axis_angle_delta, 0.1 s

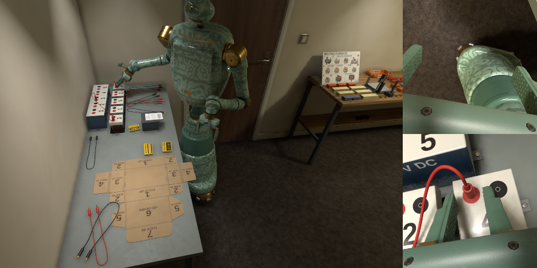R 150 -656 110, 50 -50 -71, -71 -71 0, 32. L 283 236 121, 19 0 -98, 0 -100 0, 110. Base. Camera 1256 755 1036, -67 -38 -64, -53 84 6

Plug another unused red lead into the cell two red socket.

right position: -2.0 3.0 2.4; rotation: 0.69 0.71 -0.11 4.5
left position: -0.1 0.1 0.0
base: 0.0 0.0 0.0
